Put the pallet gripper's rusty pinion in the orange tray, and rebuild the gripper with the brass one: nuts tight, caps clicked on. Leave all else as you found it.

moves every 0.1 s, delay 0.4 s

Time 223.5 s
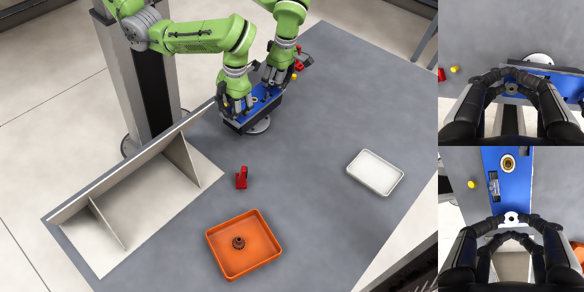C553 R512678415500600501568501427019t518484645i518518645m482504645r482495645e449637455 L547678444500600500438500422000t518503645i518494645m482484645r482519645e508614511

Ri499458474
Ri499458474
R499499501500500500500i499458474 L499497500
Ri498458474
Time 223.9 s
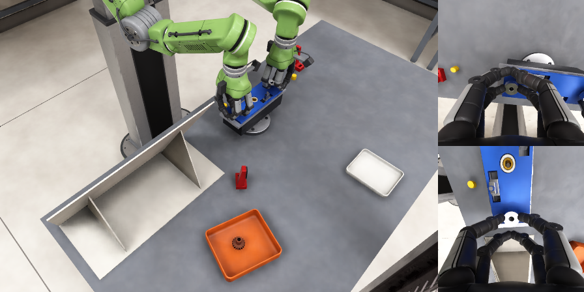C553 R512678415500600500568500427019t518484645i518518645m482504645r482495645e449637455 L547678444500600500438500422000t518503645i518494645m482484645r482519645e508614511

Ri498458474
Ri498458474
Ri498458474
R499499500t501516493i499476490m500478487r500522487 Lt500477484i500535474m500538477r500461477
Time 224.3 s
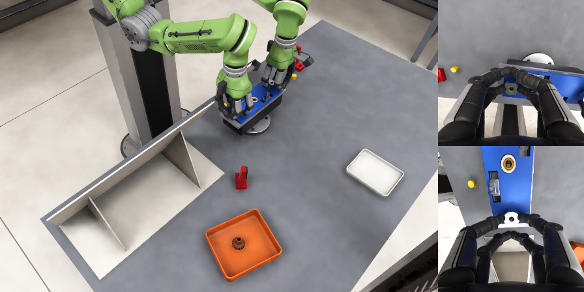C553 R512678415500600500569501428019t518484645i518519645m482504645r482495645e449637455 L547678444500600500438500422000t518503645i518494645m482484646r482519645e508614511

R498499498500502500500t500499500i500499500m500499500r500501500 L499498501t500494494i500516489m500521490r500477490
Ri500501500m500501500r500499500 L499499501t500515501i500490500m500499499r500499499
R498499499499502500500t500499500i500502500m500501500r500499500 Lt500521502i500480502m500491501r500507501
Rt500500499m500501499r500499499 Li500480503m500490501r500507501
Rt500499499i500502499m500502499r500498499 Lm500491501r500507501
R499494500t500492500i500508500m500513500r500487500 L499496501m500497500r500503500
R499485500t500489501i500508501m500517501r500483501 L499489501r500501500
